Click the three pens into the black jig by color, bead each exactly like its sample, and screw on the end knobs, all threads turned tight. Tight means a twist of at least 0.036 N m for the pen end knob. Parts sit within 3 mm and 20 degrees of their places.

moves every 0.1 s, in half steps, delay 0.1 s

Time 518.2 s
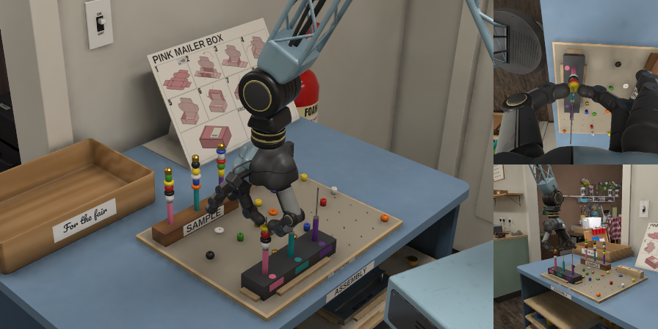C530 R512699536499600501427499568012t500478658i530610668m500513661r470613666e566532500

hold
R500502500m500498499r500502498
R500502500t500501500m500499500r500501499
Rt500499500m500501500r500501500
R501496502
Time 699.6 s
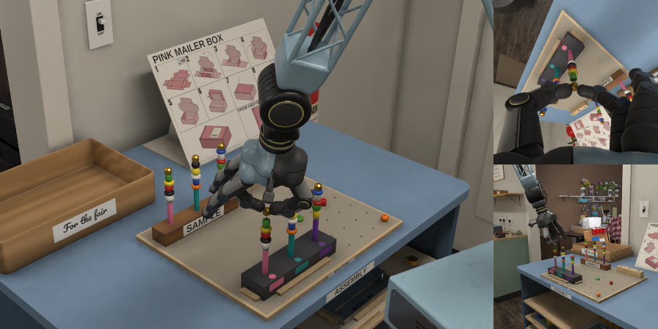C530 R512690535492595531402487513007t500482658i530601673m500512661r470601673e566525477

R500500500t500503499i500504498m500497499r500505498
Ri500506497r500506497
Ri500506496r500506496
R499500498i500505497r500505497
R499504498
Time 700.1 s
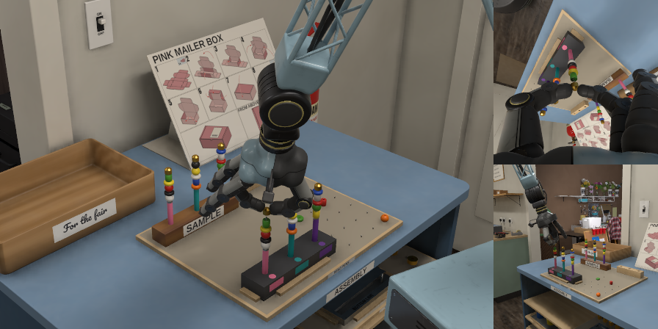C530 R512690535492595531402488514007t500482658i530607670m500513661r470607670e566525477

R500506500
R501508502
R500508500
R500508500
R500506500
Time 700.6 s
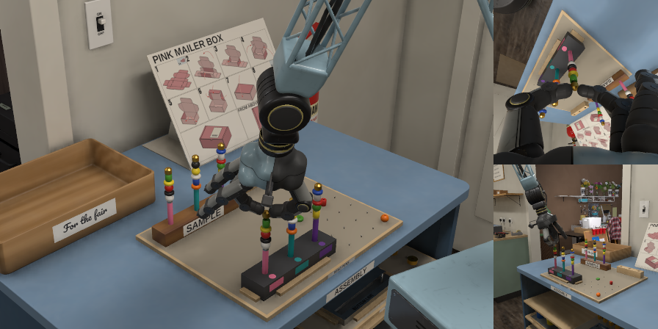C530 R512691535493595531402488514007t500482658i530610669m500513661r470610668e564526477

R500504500
hold
R500504500m500495498
Ri500499501r500498501
Ri500498501m500496498
Rt500501500i500499500m500499500r500499500
R500502500t500499500i500501499m500501500r500502499
Ri500502499r500502499
Rt500498500m500502500
Rt500498500m500502500
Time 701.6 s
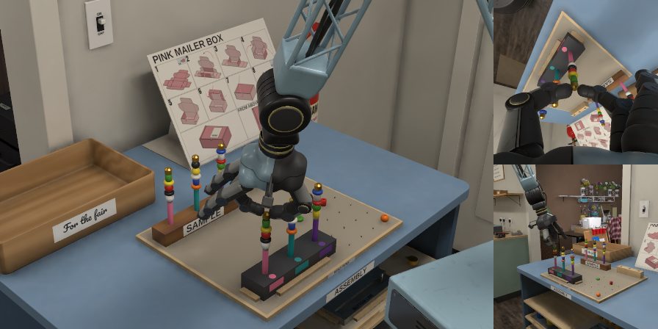C530 R512692535492595531402488514008t500482658i530609669m500513661r470610668e564526476

R501498502500498500500t500496500m500504500
R501498502496488500500t500493500i500504497m500508500r500505497
R501498502493476499500t500495500i500509493r500509493e529494534
R502498503490470499500t500497500i500512491r500511492e533494541
R501496502488470500500t500500501i500510492m500502499r500509493
